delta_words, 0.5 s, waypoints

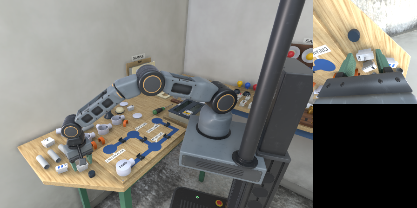R -316 581 571, -1 100 0, -75 0 -66, 54. Base. Camera 626, 0 46 89, 100 0 0

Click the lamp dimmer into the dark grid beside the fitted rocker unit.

R right 1 down 12 tipaway 0 B500500500
